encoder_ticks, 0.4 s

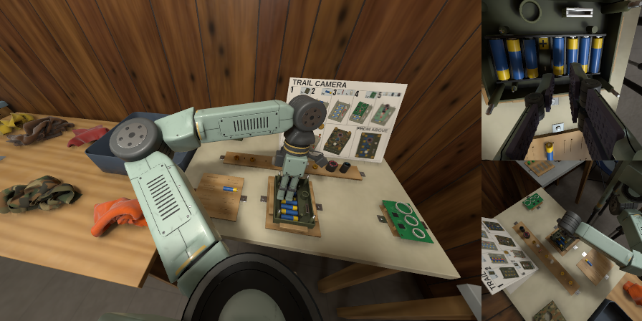R joints -52 102 75 126 59 98 14, 533 -83 64, -22 0 -97, -97 2 22, 18. Torso joints 618. Base. Camera 236 11 489, 69 10 -71, 15 -99 0
1455,3211,2897,3476,2714,3166,2207,18,618,0,0,2048

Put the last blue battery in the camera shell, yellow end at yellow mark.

1231,3224,2859,3529,2767,3160,2381,24,618,0,0,2048
